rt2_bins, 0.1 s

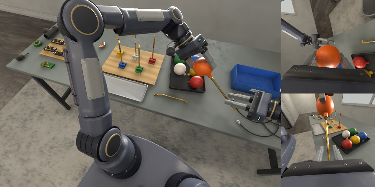R 463 -154 198, 13 91 -39, 99 -14 1, 30. L 483 -4 290, -11 -81 -57, 22 54 -81, 73. Camera 33 33 689, 47 26 -85, 49 -87 0

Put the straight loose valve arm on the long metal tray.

0 127 119 122 126 129 127 186 128 128 128 134 157 149 109
